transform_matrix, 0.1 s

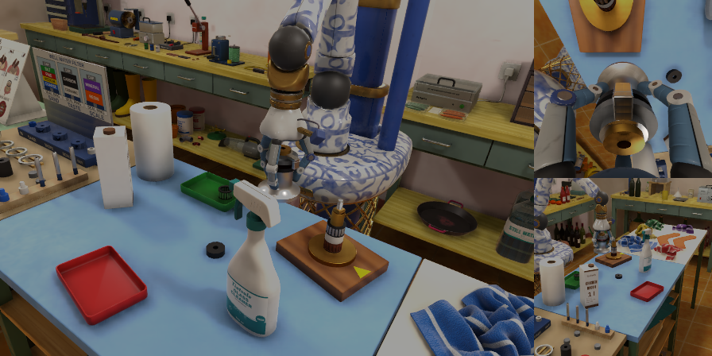R 421 77 142, 0 1 -100, 70 -72 -1, 46, tips 0 -31 146, 28 16 146, -25 16 146. Base. Camera 1020 428 502, -75 -48 -47, -56 82 6
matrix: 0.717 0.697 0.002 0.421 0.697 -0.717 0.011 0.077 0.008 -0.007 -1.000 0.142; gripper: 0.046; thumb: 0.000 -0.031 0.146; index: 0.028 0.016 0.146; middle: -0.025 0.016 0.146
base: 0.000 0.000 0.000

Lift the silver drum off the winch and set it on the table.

matrix: 0.717 0.697 0.002 0.419 0.697 -0.717 0.007 0.054 0.006 -0.003 -1.000 0.102; gripper: 0.031; thumb: 0.000 -0.010 0.137; index: 0.001 -0.001 0.133; middle: -0.002 0.001 0.134
